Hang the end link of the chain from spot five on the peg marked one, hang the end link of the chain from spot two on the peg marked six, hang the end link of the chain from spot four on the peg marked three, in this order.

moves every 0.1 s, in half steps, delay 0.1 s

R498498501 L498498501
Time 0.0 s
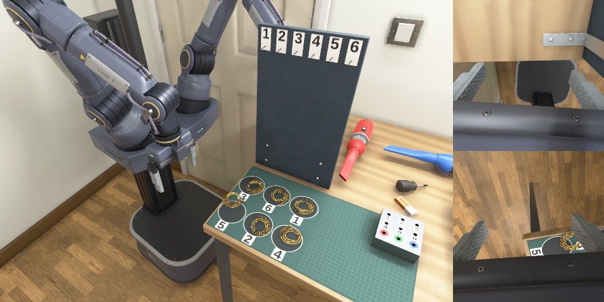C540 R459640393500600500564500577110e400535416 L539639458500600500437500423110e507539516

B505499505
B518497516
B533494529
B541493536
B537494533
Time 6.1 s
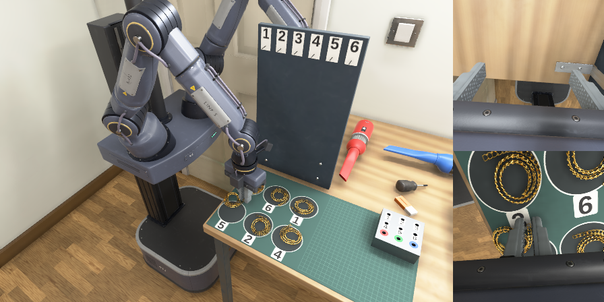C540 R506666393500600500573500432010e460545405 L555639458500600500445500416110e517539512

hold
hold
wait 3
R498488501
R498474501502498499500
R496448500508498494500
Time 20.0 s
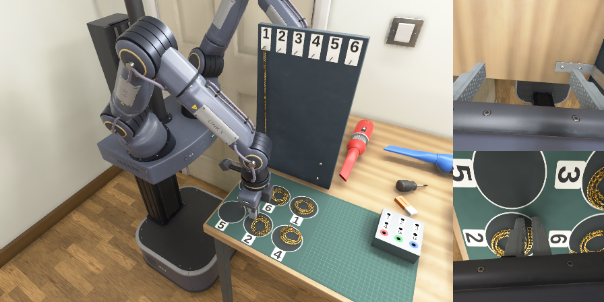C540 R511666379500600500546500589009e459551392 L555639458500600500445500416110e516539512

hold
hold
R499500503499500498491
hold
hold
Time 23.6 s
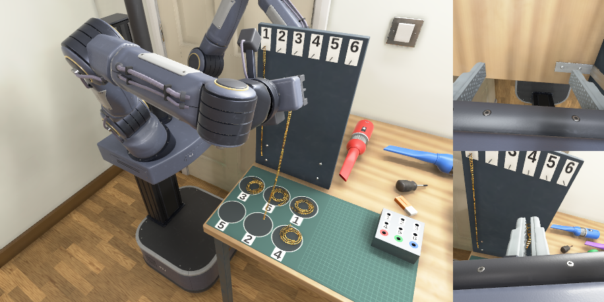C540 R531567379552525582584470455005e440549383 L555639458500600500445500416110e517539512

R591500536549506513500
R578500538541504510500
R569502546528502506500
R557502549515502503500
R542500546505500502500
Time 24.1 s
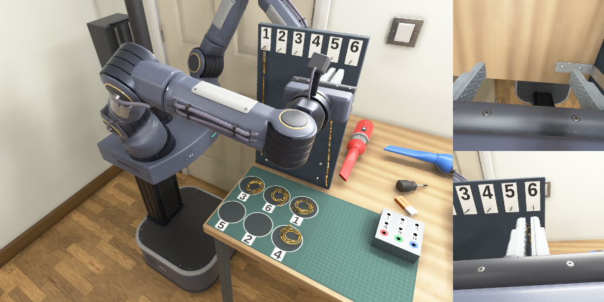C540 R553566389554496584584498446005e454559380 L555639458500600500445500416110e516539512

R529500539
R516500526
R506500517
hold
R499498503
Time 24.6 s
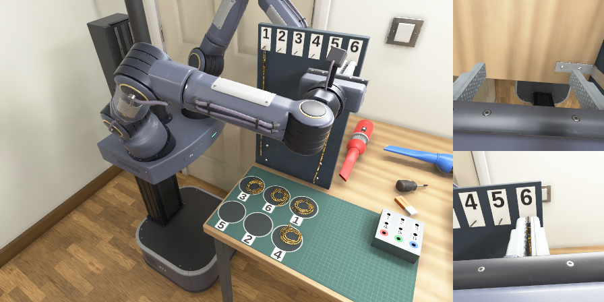C540 R561567397554495584584500446005e459559382 L555639458500600500445500416110e516539512

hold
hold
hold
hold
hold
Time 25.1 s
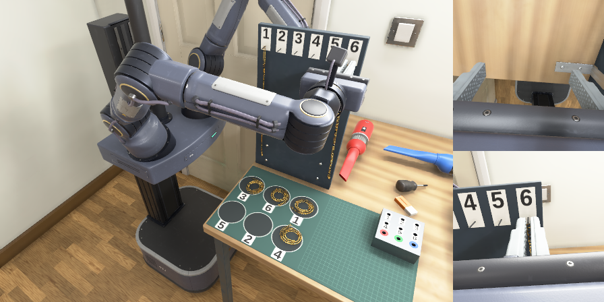C540 R561567397554495584584500446005e459559382 L555639458500600500445500416110e516539512

hold
hold
hold
hold
hold
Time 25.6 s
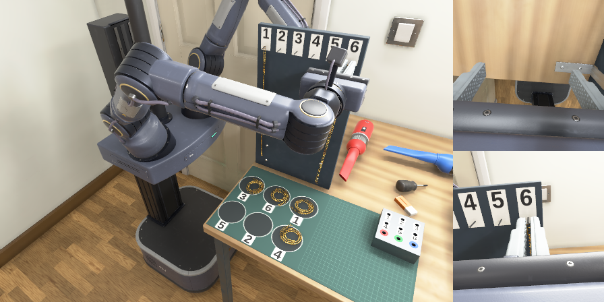C540 R561567397554495584584500446005e459559382 L555639458500600500445500416110e516539512

hold
hold
hold
hold
hold
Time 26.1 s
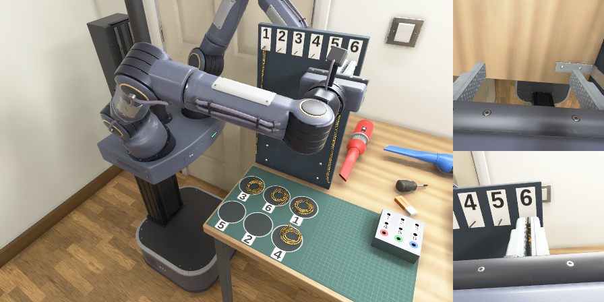C540 R561567397554495584584500446005e459559382 L555639458500600500445500416110e516539512

hold
hold
hold
R497498504
R499498507
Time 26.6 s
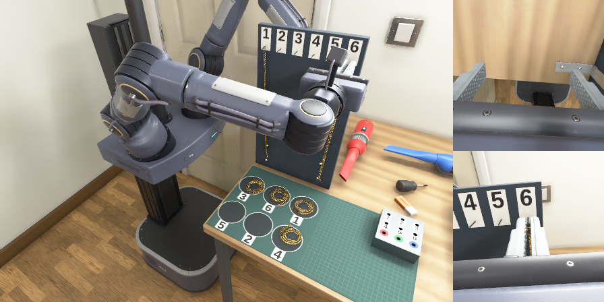C540 R561567397554495584584500446005e459559382 L555639458500600500445500416110e516539512

R501496511
R504496512
R503498510
R504500512
R505498513
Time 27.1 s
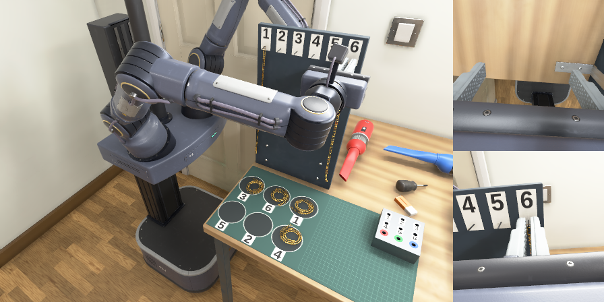C540 R562566399554495584584500446005e459559383 L555639458500600500445500416110e516539512

R506498517
R506498515
R503498510
hold
hold
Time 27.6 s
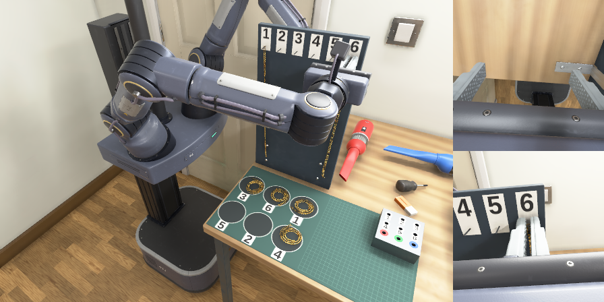C540 R564566402554495584584500446005e460559384 L555639458500600500445500416110e516539512

hold
hold
hold
hold
hold
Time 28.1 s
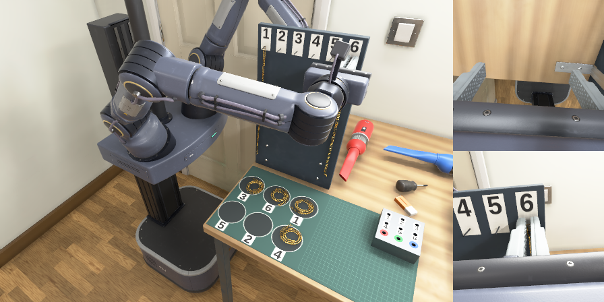C540 R564566402554495584584500446005e460559384 L555639458500600500445500416110e516539512

hold
hold
hold
hold
R499500503500500500510
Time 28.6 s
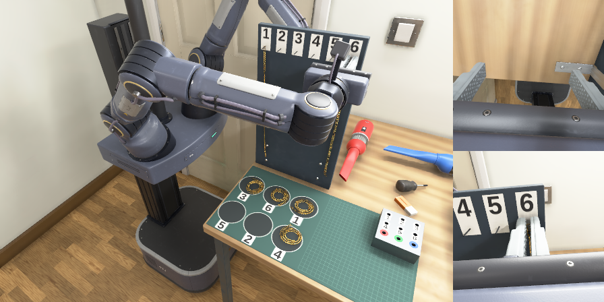C540 R564566402554495584584500446005e460559384 L555639458500600500445500416110e516539512

R499500503500500500509
hold
hold
hold
R493498495
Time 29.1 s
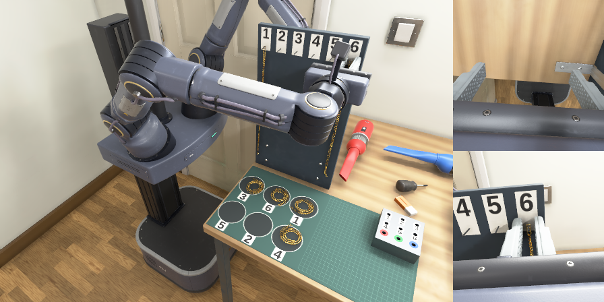C540 R564566402554495584584500446015e460559384 L555639458500600500445500416110e516539512

R489498488
R479498473
R469500457499500503516
R458516441489500514500
R450540429475502531500
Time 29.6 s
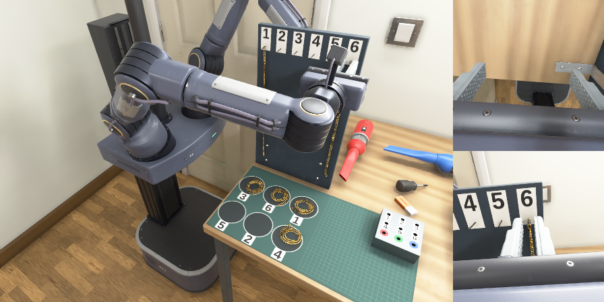C540 R560567396554495584584500446014e458559382 L555639458500600500445500416110e516539512

R452572437466502543500
R462598457461504547500
R473616474460506550500
R476620479458508549500
R476620481458510549500
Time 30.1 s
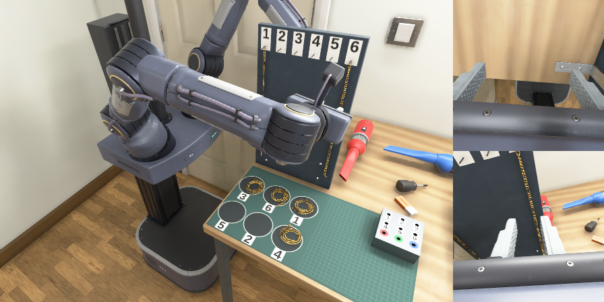C540 R550587382551538577579515441030e456557383 L555639458500600500445500416110e516539512

R476620479455512548500
R477618478456514545500
R477618478456516545500
R478614480457516543500
R476614481453518540500
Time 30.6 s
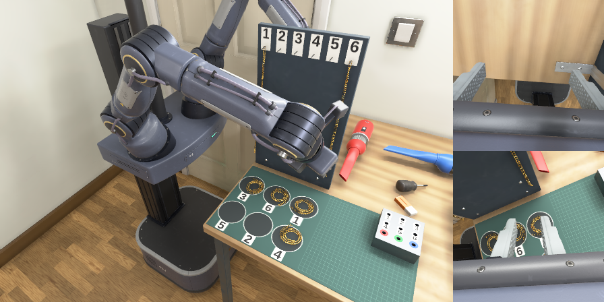C540 R544619376532581549564520426030e462554391 L555639458500600500445500416110e516539512

R479612482454518537500
R484610486455518535500
R489604492459516530500
R494592497466512522500
R495566498480508513500
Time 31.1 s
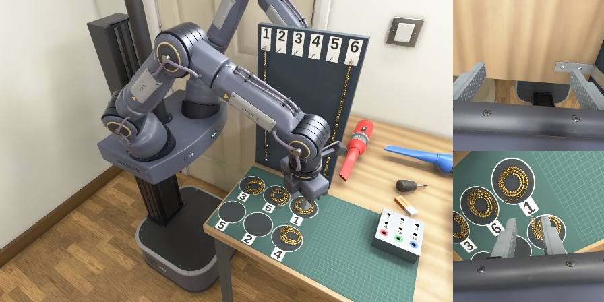C540 R539648372506599509546506411030e476557404 L555639458500600500445500416110e516539512

R496544500
R497520499
hold
hold
R499498503
